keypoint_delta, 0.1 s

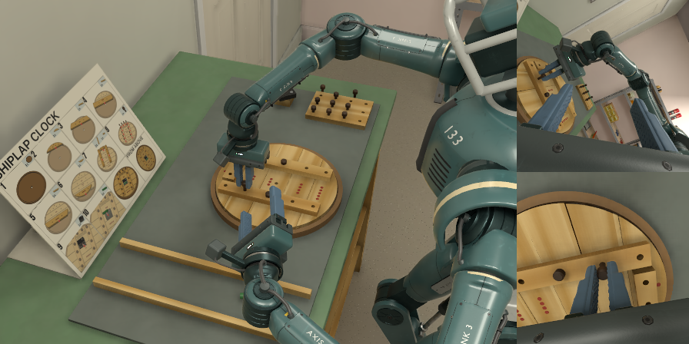R -45 978 1024, 0 100 0, -94 0 33, 13. L -6 786 757, -1 0 100, 64 -77 1, 73. Base. Camera 1054, -1 68 73, 100 1 0

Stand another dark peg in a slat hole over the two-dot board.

R500509500488500504512500496 L500500500 B500500500
